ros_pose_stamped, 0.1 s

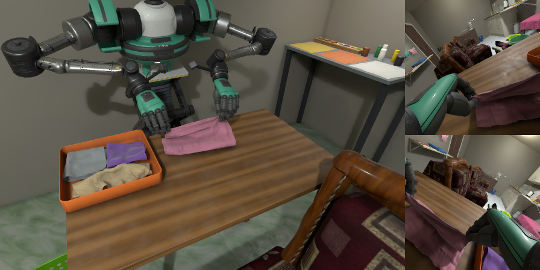R 475 -126 97, 24 20 -95, 97 0 24, 0, tips 14 42 126, 22 50 125, 4 50 126, -13 47 122, -27 49 110. L 487 77 95, 21 -21 -95, -98 0 -22, 0, tips 16 -44 122, 21 -57 125, 4 -57 124, -13 -53 122, -28 -55 109. Base. Camera 1140 -333 541, -73 38 -56, 46 89 1
right_pose: {position: {x: 0.4745, y: -0.1260, z: 0.0969}, orientation: {x: 0.691, y: 0.706, z: 0.156, w: 0.014}}
right_gripper: {position: 0.0000}
right_thumb: {thumb_x: 0.0137, thumb_y: 0.0420, thumb_z: 0.1257}
right_index: {index_x: 0.0221, index_y: 0.0495, index_z: 0.1254}
right_middle: {middle_x: 0.0039, middle_y: 0.0504, middle_z: 0.1264}
right_ring: {ring_x: -0.0127, ring_y: 0.0469, ring_z: 0.1219}
right_little: {little_x: -0.0271, little_y: 0.0492, little_z: 0.1096}
left_pose: {position: {x: 0.4871, y: 0.0768, z: 0.0954}, orientation: {x: -0.691, y: 0.707, z: -0.153, w: 0.002}}
left_gripper: {position: 0.0000}
left_thumb: {thumb_x: 0.0158, thumb_y: -0.0439, thumb_z: 0.1223}
left_index: {index_x: 0.0206, index_y: -0.0571, index_z: 0.1249}
left_middle: {middle_x: 0.0040, middle_y: -0.0566, middle_z: 0.1244}
left_ring: {ring_x: -0.0125, ring_y: -0.0529, ring_z: 0.1217}
left_little: {little_x: -0.0279, little_y: -0.0548, little_z: 0.1093}
base: {forward: 0.0000, left: 0.0000, turn_left: 0.000}

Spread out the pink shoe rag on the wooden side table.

right_pose: {position: {x: 0.4790, y: -0.1258, z: 0.1245}, orientation: {x: 0.692, y: 0.706, z: 0.149, w: -0.025}}
right_thumb: {thumb_x: 0.0169, thumb_y: 0.0597, thumb_z: 0.1198}
right_index: {index_x: 0.0200, index_y: 0.0402, index_z: 0.1221}
right_middle: {middle_x: 0.0045, middle_y: 0.0446, middle_z: 0.1234}
right_ring: {ring_x: -0.0126, ring_y: 0.0474, ring_z: 0.1219}
right_little: {little_x: -0.0270, little_y: 0.0492, little_z: 0.1096}
left_pose: {position: {x: 0.4872, y: 0.0782, z: 0.1210}, orientation: {x: -0.695, y: 0.704, z: -0.141, w: -0.029}}
left_thumb: {thumb_x: 0.0160, thumb_y: -0.0492, thumb_z: 0.1200}
left_index: {index_x: 0.0207, index_y: -0.0513, index_z: 0.1226}
left_middle: {middle_x: 0.0042, middle_y: -0.0554, middle_z: 0.1243}
left_ring: {ring_x: -0.0126, ring_y: -0.0529, ring_z: 0.1217}
left_little: {little_x: -0.0279, little_y: -0.0547, little_z: 0.1093}
